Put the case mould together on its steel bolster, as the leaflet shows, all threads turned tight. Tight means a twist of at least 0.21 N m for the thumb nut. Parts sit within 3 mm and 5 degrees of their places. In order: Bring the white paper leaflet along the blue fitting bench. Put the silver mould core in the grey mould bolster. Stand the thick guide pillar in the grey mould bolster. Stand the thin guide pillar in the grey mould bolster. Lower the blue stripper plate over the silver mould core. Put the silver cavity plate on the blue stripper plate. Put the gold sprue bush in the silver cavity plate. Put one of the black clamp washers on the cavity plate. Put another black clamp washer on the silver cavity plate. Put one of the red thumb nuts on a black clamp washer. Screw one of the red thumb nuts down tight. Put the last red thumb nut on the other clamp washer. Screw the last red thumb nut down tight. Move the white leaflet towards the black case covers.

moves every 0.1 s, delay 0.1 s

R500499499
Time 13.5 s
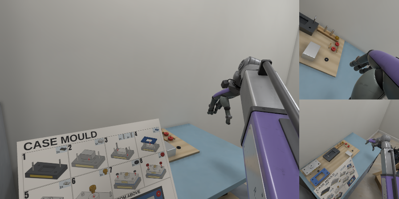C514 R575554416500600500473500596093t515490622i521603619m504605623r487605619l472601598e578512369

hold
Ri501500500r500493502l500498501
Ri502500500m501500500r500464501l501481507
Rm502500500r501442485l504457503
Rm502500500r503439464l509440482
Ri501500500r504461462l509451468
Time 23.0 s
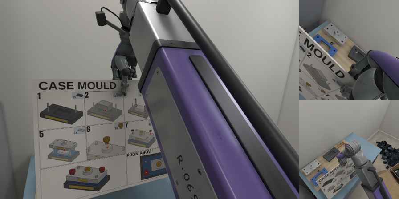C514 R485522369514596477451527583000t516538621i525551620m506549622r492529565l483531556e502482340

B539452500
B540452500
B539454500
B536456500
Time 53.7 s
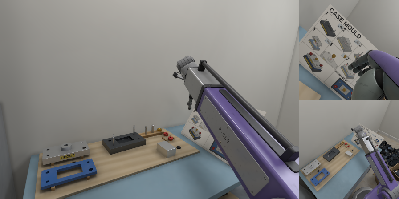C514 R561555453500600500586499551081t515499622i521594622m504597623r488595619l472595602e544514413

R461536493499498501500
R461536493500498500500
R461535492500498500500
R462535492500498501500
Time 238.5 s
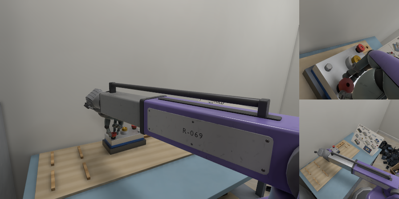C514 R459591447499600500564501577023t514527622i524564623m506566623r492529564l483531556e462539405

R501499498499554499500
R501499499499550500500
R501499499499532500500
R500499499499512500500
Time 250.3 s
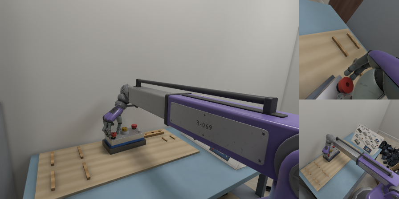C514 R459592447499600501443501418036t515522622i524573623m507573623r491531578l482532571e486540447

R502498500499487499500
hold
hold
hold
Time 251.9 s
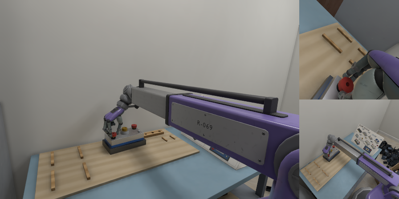C514 R459592447501600499416500446024t515526622i524565623m506566623r491531577l482532569e490540445

R501499499501557501500t502520493i498490497r500499496l502500496
R502499499501557501500r500499496l502499496
R502499499501557500500t502520493r500499496l501499496
R502499499501557500500m500487495r500499496l501499496
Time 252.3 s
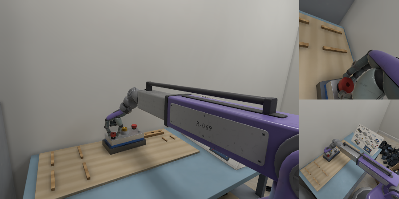C514 R459592447501600499403501526023t515527621i524565623m506565623r491529573l483531564e499540425

R501499499502557500500
R501499499502556500500t501519494r500499496l501500497
R501498499501556500500r500499496
R501499499501557499500
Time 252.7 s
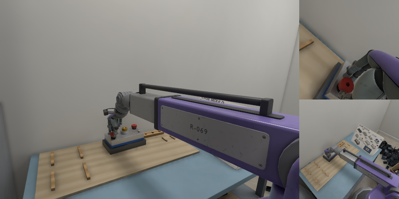C514 R459592447500600499452501588023t515527622i524565623m507565623r492528569l484530559e492540406

R501499499501557499500r500500496l500501499
R501498499501557499500
R501499499501557499500
R501499499500557499500
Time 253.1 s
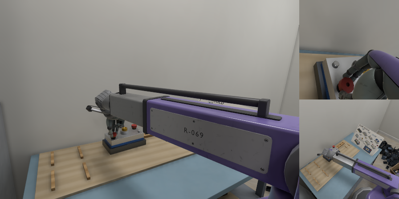C514 R459592447499600499532501595023t514527622i524564623m507565623r492528566l483531557e474540401

R501499499500558499500t502520493r500501497l501500500
R500499499499558498500
R500499499499557499500
R501498499499553499500
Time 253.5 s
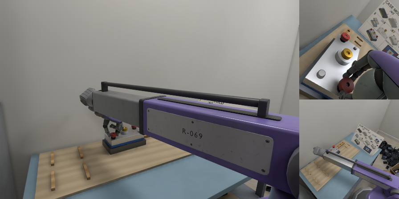C514 R459592447499600501591501541023t514527622i524565623m507566623r492529565l483531556e455540412

R501498499499534499500
hold
hold
hold
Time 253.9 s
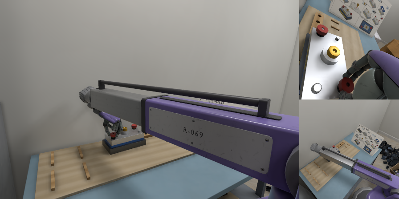C514 R459592447500600501600500502023t514527622i524564623m507566623r492529565l483531556e449540424

R500498499499499500500t502510497i499495499m499493497r500500499
R500498499500497500500t499500500i500499500m500501500r500500501l500500501
R500498499500495500500t500499500i500501500r499500500l499500500
R501499499500492500500r500500499l500500499
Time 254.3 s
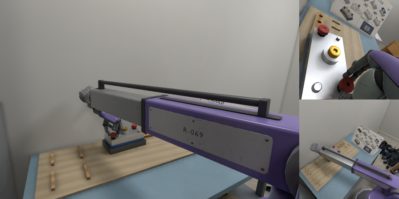C514 R459592447500600500600500504025t514526622i524566623m507567624r492529565l483531557e449540424

R501499499500484500500t500499500i500500499m500500499r500500499l501500500
R501499499500474500500t499499500i500501500m500501500l501500500
R501499499500462500500t499495500i500505500m500505500r500500501l500500501
R501498499500451501500t500495500i499506500m500507499r500501505l500500506
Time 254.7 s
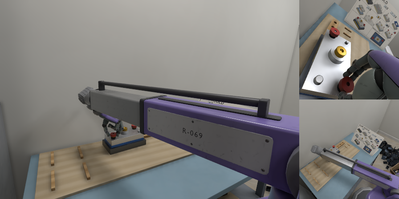C514 R459592447500600499595500533029t514525622i524568623m507569623r492529565l483531556e451540418

R501498499501445501500t501497500m500506499r500501506l500499507
R502498499501445501500t501500500i500502500m500502499l500501507
R502499499501445500500t501501500m500499500r499501503l500501504
R502499499501445501500r499501503l500501503
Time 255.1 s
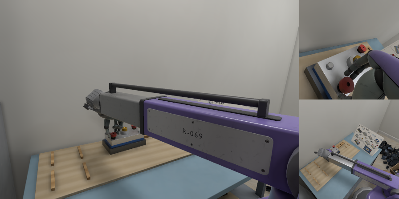C514 R459592447501600499544501590038t514521622i524573623m507575623r492530571l483531563e465540404

R502499499501445501500r499501503l500500502
R502499499500445501500r500501503l500500502
R502499500500445502500r500501503l500501502
R503499500500445502500l500501502
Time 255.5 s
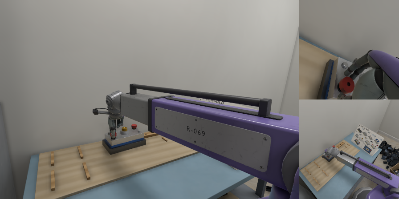C514 R458592446502600499467501594037t515522622i524573623m507573623r491531575l482531566e484540401

R503498501500445502500r500500502l500501505
R502498501500445502500
R501499501499444502500r500500501l500501502
R502499500499444501500l500501501
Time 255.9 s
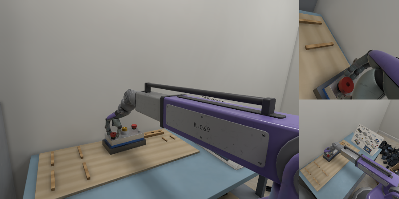C514 R459592447501600501409501542036t515522622i524573623m507573623r491531578l482532570e497540414

R502498500499444501500
R501498500498445501500l500500501
R501499500498445500500
R501499500498444500500
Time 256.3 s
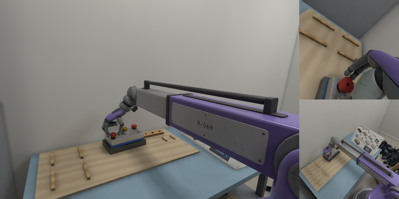C514 R459592447500600501406501465036t515522622i524573623m507573623r491531578l482532570e496540434

R501498500498444500500
R501498500498448500500
R502498500499466499500
R502498500499487499500
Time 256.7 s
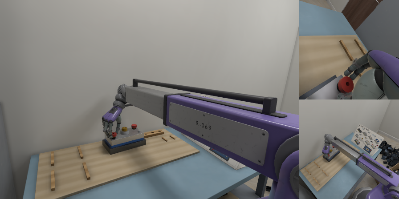C514 R459592447499600501456500410036t515522622i524573623m507573623r491531578l482532570e482540450

hold
hold
hold
R501499499500501500500t500503500i500498500m500497500
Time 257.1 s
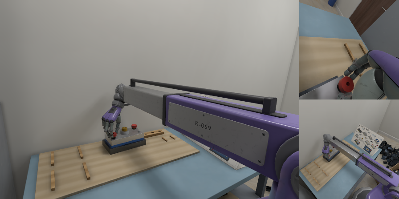C514 R459592447500600500460500408036t515522622i524573623m507573623r491531578l482532570e479540452

R501498499500503500500t500505500i500497500m500495500
R501498499500504500500i500497500
R501498499500504500500t500504500i500497500m500495500
R501499499500503500500t500499500i500497500m500495500
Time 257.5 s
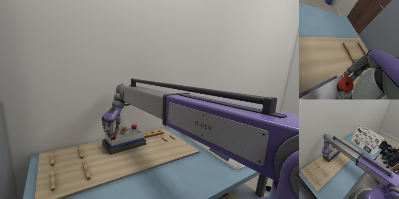C514 R459592447500600500457500410029t515525622i524570623m507569623r491531578l482532570e480540452

R502499499500504500500i500497500m500495500
R502499499500508501500i500497500m499500500
R502499500500515501500i500497500m500501500
R502499500500531500500i500496500
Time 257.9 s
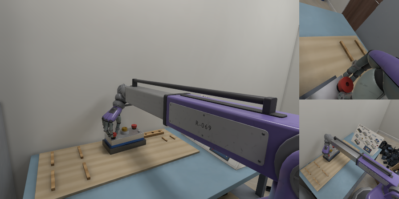C514 R459592447500600500448500414028t514524622i524567623m506567623r491531578l482532570e482540451

R501499499501547500500t501504499i499500500m500497499
R501499499501555500500t501511498i499496499m500493498r500499497l501500498
R501498500501556501500t502518495i498493498m499489496r500499496l501499496
R502498500501556501500t502520494i499490498m499488496r500499496l502499496
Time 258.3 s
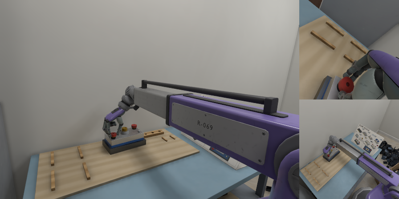C514 R459592447501600500407501465025t515527622i524566623m507566623r491531577l482532569e493540440

R502499499501557501500r500499496l502499496
R501499499501557501500t501520493i499489497m500488495r500499496l502500496
R501499499501557500500r500499496l501499496
R501499499501557500500r500499496l501499496
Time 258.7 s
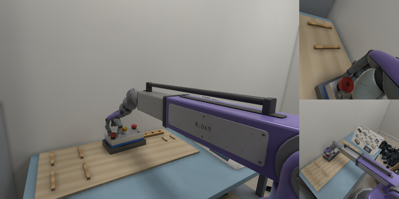C514 R459592447500600499410501544023t515528622i524565623m507566623r492530573l484531563e499540419

R501498499501557500500i498491498r500499496l500499496
R501498499502556500500
R501499499502557499500m499487495r500499496
R501499499501557499500t503519493r500500496l500501498
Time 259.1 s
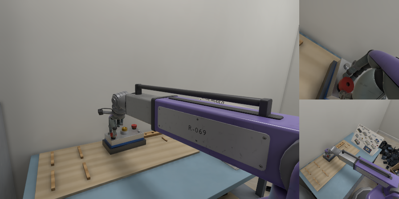C514 R459592447499600499471501596023t514528621i524565623m507567623r492529569l483530559e489540403

R501498500500557499500
R501498500500557498500r500500496
R501499500500557498500
R501499499500557498500
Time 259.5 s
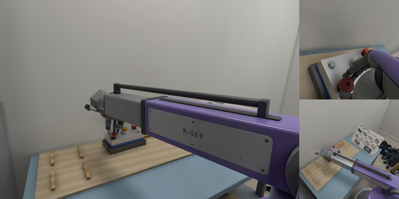C514 R459592447499600500550501586023t515528621i524565623m507566623r492529565l483531557e469540402

R501498499500557499500
R501498500499557499500
R501498500499554499500
R500498500499535499500
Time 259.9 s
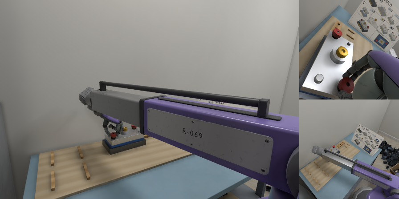C514 R459592447499600501597501522023t515528621i524565623m507566623r492528565l483531556e453540416

R500498499499514499500
hold
hold
R501498500499498500500t502515496i499493499m499490497
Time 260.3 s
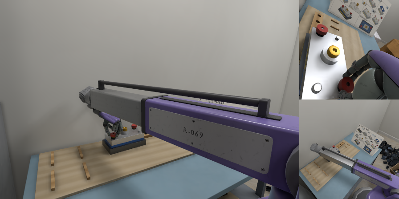C514 R459592447500600501600500501023t514528621i524565623m507566623r492528565l483531556e449540424

R501498500499496500500t501505499i500497500m500497499r500500499
R501498499499495500500t500499500i500501500m500501500r500500499
R501499499500492500500r499500500
R501499500500484500500t499499500m500501500r499500500
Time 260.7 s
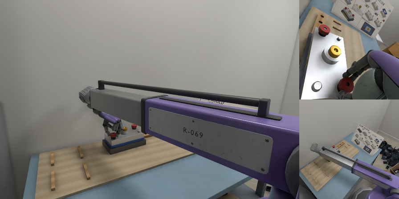C514 R459592447500600500600500507026t515526622i524567623m507568623r492528565l483531556e449540424

R501498499500474500500i500501500r500500499
R501498499500462500500t499497500i500503500m500503500r500500499
R501499498500451501500t500495500i500505500m500505500r500500503l500500504
R502499498501445501500i500505500r500501506l500500505
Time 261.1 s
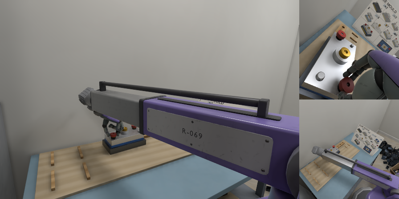C514 R459592447500600499588500548030t514524622i524569623m507570623r492528565l483531557e453540415

R502499499501444500500t501499500l500501510
R502499499501445500500l500500505
R501499499501445501500t500501500r500501503
R502498498501444501500i499500500r500501503l500500505
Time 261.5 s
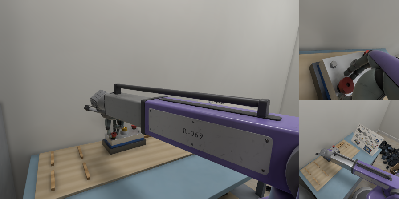C514 R459592447501600499526501596036t515522622i524573623m507573623r492529572l483531564e470540402

R502498499500444501500
R502499500500445501500r499501503
R502499500500445502500r499501503l500501502
R503499500500445502500l500501502
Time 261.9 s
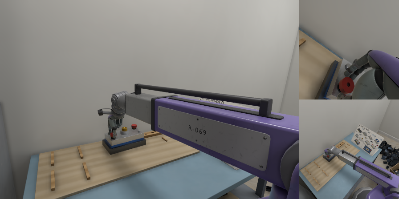C514 R459592446502600499449502586036t515522622i523573623m507573623r491531576l482531568e488540403

R503499500500445502500
R502499501499444502500l500501502
R501498501499444501500
R501498500499444501500
